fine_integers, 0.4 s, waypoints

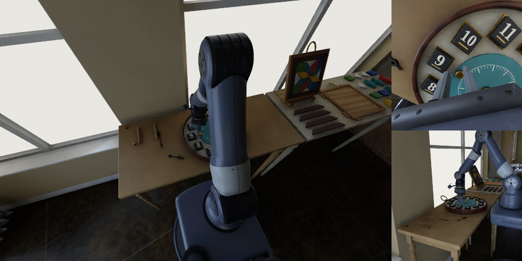R 461 -27 70, 0 0 -100, 80 -61 0, 27. Base. Camera 10 131 734, 56 -18 -81, -30 -95 0
46081,-2666,6998,-28125,-13923,-70,2735,0,0,0

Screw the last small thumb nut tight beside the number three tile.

51358,5929,7274,-22193,-22156,-30,3249,11,14,-5
